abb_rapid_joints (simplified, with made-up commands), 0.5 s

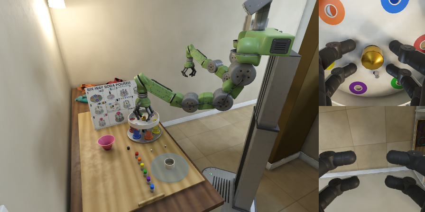R joints 34 14 82 18 119 149 43, 495 -480 193, 0 0 -100, 75 66 0, 34, tips 19 -25 130, 18 25 130, -18 24 130, -18 -25 130. L joints 8 23 42 52 71 -160 -115, 601 269 134, 1 0 -100, 100 5 1, 42, tips 19 29 146, 18 -29 147, -18 -29 146, -18 29 147. Torso joints 742. Base. Camera 138 1122 719, 34 -82 -46, -93 -38 -1
T_ROB_R: MoveAbsJ [34.3,13.8,81.8,18.0,118.6,149.5,43.2], v10, fine, tool0;
T_ROB_R: g_MoveTo 34.1;
T_ROB_R: Set_thumb [18.8,-25.2,130.4];
T_ROB_R: Set_index [18.4,24.8,130.2];
T_ROB_R: Set_middle [-18.4,24.5,130.3];
T_ROB_R: Set_ring [-18.4,-24.6,130.5];
T_ROB_L: MoveAbsJ [8.0,23.3,42.5,51.7,70.8,-159.9,-114.8], v10, fine, tool0;
T_ROB_L: g_MoveTo 42.0;
T_ROB_L: Set_thumb [19.0,29.2,145.7];
T_ROB_L: Set_index [18.4,-28.7,146.8];
T_ROB_L: Set_middle [-18.4,-29.2,146.3];
T_ROB_L: Set_ring [-18.4,28.8,146.7];
Set_torso [742.3];
Set_base [0.0,0.0,0.0];

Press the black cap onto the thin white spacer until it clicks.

T_ROB_R: g_MoveTo 34.2;
T_ROB_R: Set_thumb [18.8,-25.8,130.4];
T_ROB_R: Set_index [18.4,25.6,130.6];
T_ROB_R: Set_middle [-18.4,24.7,130.4];
T_ROB_R: Set_ring [-18.4,-24.9,130.6];
T_ROB_L: MoveAbsJ [8.1,23.1,49.2,46.1,74.1,-163.5,-112.0], v60, fine, tool0;
T_ROB_L: g_MoveTo 38.9;
T_ROB_L: Set_thumb [18.5,27.7,146.8];
T_ROB_L: Set_index [18.4,-27.8,146.8];
T_ROB_L: Set_middle [-18.4,-27.7,146.3];
T_ROB_L: Set_ring [-18.4,27.8,146.7];
Set_base [0.1,0.0,0.0];
